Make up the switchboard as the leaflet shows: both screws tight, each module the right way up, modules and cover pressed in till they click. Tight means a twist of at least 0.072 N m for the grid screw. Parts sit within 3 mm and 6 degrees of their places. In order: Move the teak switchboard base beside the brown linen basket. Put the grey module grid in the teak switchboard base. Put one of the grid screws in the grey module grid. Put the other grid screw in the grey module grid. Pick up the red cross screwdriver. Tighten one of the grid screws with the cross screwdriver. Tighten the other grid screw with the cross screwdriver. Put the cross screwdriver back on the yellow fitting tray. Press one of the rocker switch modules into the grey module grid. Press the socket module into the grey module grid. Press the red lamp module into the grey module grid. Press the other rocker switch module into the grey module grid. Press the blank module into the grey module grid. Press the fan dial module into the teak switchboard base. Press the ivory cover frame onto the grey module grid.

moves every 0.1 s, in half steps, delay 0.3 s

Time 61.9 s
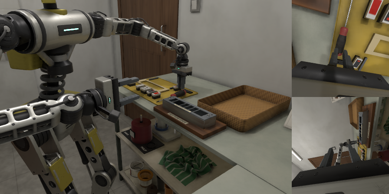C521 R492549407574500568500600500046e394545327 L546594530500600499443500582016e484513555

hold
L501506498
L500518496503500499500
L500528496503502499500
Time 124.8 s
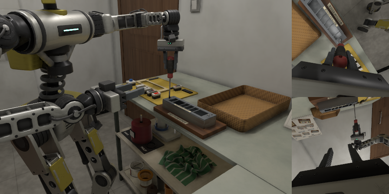C521 R492550407574500567433500574048e396542325 L526555486502600500404501527033e491503550

L497504501502546501500
L499504502501562503500
L499504502501570503500
L499504502502572501500
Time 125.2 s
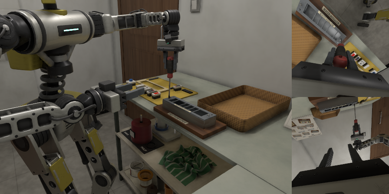C521 R492550407574500567433500574048e396542325 L526555486501600500411501545033e491504550

L497504501502572501500
L499504502502572501500e501496498
L499504502502574501500
L499504502502574501500
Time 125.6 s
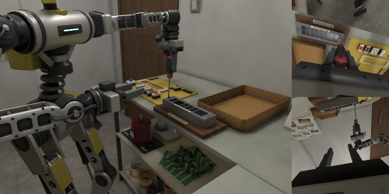C521 R492550407574500567433500574048e396542325 L526555486501600500448501585033e491504550

L499504502502572501500
L499504502502572501500
L499504502502572501500
L501504503502570501500
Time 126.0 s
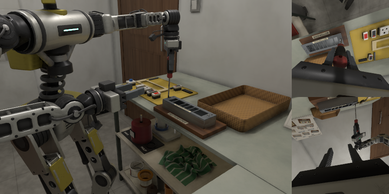C521 R492550407574500567433500574048e396542325 L526555486501600499499501600033e491504550

L501504503503552499500
L501504503503534499500
L501504503500526500500e497494501
L501504503500524500500
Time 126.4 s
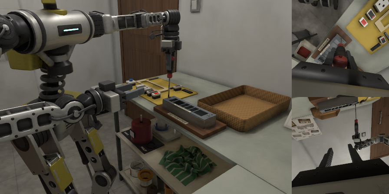C521 R492550407574500567433500574048e396542325 L526555487500600499548500588033e491504550

L500504500501524498500
L500504500503524499500
hold
hold
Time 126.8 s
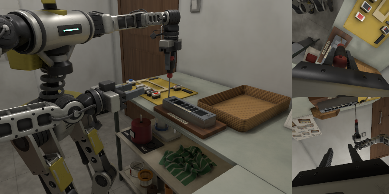C521 R492550407574500567433500574048e396542325 L526555487500600499564500577033e491504550

L501504503500502500500
hold
hold
L500496500503488499500
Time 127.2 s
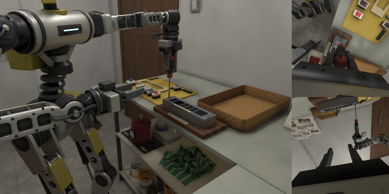C521 R492550407574500567433500574048e396542325 L526555487500600500570500571033e491504550

L500488500500470500500
L501488498500434500500
L500494500500398500500
L501500498500384500500
